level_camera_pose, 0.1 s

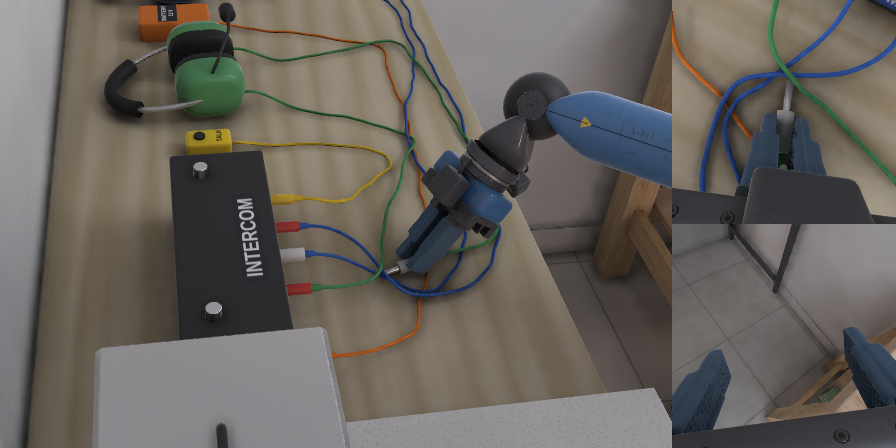R 713 645 1094, -56 67 49, 35 -35 87, 94. L 127 754 784, -55 78 -29, -46 0 89, 14. Base. Camera 772, 3 67 74, 100 -4 0
R678661524444567549535465587094 L532689446445578471454500589014 B500500500

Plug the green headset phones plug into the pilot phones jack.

L532688446445578471454500589000
